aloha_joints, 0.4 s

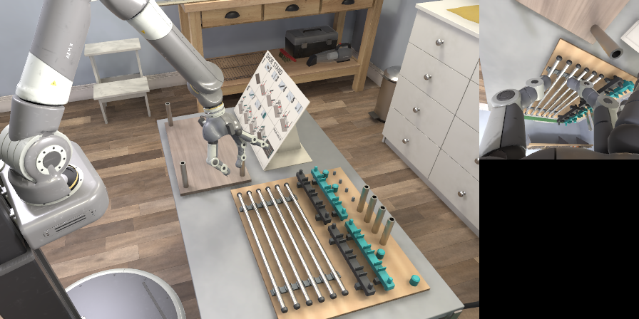R joints -18 28 -19 120 -28 35 6, 538 -75 142, 8 -31 -95, 100 7 6, 26, tips 0 -26 176, 30 125 157, 0 23 178, -30 123 158. Torso joints 721. Base. Camera 49 -799 900, 45 62 -64, 81 -59 -1
[-0.309, 0.494, -0.325, 2.098, -0.495, 0.609, 0.097, 0.17, 0.000, -0.026, 0.176, 0.030, 0.125, 0.157, 0.000, 0.023, 0.178, -0.030, 0.123, 0.158, 0.721, 0.000, 0.000, 0.000]

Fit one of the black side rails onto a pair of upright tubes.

[0.011, 0.609, -0.205, 1.858, -0.319, 0.674, -0.152, 0.17, 0.000, -0.026, 0.176, 0.030, 0.125, 0.157, 0.000, 0.024, 0.178, -0.030, 0.125, 0.157, 0.721, 0.000, 0.000, 0.000]
